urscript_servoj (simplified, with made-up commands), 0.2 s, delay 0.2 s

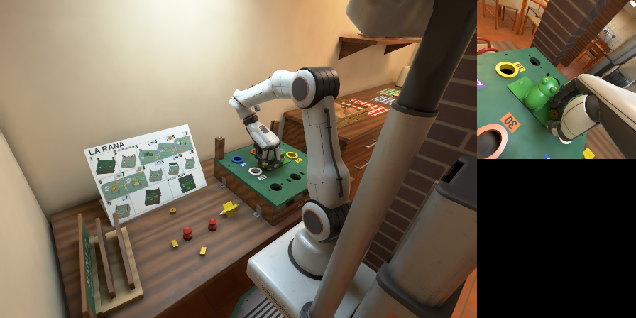R joints 11 20 98 -56 119 116, 463 -161 141, -1 0 -100, -97 -26 1, 35, tips 22 38 177, 34 95 178, 9 95 178, -14 57 94, -30 56 84. Torso joints 386. Base. Camera -142 527 705, 64 -56 -52, -63 -77 5
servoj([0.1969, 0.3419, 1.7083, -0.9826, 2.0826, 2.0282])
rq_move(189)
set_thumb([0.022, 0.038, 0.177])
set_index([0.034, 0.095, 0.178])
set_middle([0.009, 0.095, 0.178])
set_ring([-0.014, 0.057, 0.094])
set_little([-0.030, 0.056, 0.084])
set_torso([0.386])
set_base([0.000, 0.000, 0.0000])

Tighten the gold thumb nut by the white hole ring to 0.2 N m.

rq_move(218)
set_thumb([0.022, 0.044, 0.177])
set_index([0.034, 0.085, 0.178])
set_middle([0.009, 0.085, 0.178])
set_ring([-0.014, 0.058, 0.093])
